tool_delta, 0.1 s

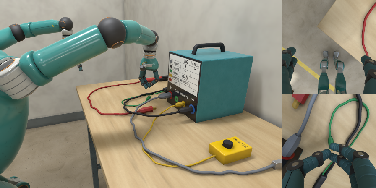R 39 320 969, -1 99 14, -90 -7 43, 0, tips 0 -4 140, 12 9 147, -12 6 146. L -404 270 1159, 0 100 0, 86 0 -52, 126, tips 0 75 145, 12 -74 147, -12 -74 147. Base. Camera 410, 0 35 94, 100 0 0

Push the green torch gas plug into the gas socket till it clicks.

R503502508501502498545t500472503i500521502m500525502 L500500500 B500500500
